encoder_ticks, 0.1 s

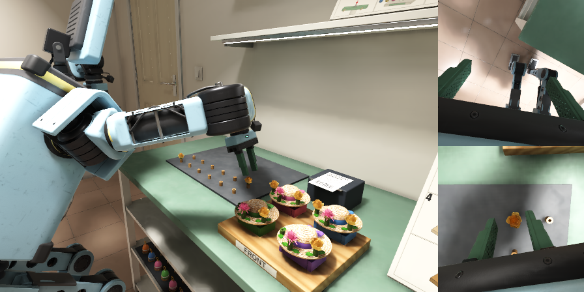R joints -19 116 52 107 86 -94 130, 493 -456 74, -2 -36 -93, -100 4 1, 42. L joints 145 53 -73 129 -61 106 -98, 366 215 205, 0 0 -100, 0 -100 0, 110. Torso joints 257. Base. Camera -188 -855 407, 75 58 -31, 61 -79 0
1829,3366,2643,3265,3030,977,3527,42,3694,2647,1212,3512,1358,3256,932,110,257,0,0,2048

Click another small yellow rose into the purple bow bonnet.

1822,3364,2638,3269,3025,988,3531,42,3693,2647,1212,3512,1358,3256,932,110,257,0,0,2048
